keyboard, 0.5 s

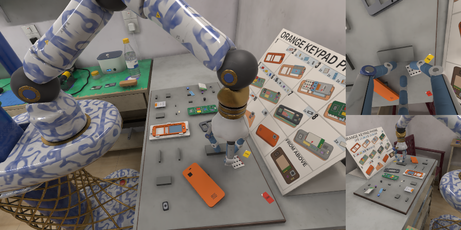R 101 411 316, -1 100 1, 79 1 -61, 34, tips 0 -25 147, 21 12 147, -21 13 146. Base. Camera 453, -8 63 77, 99 12 0

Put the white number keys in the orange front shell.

> d18 f9 s17 e5
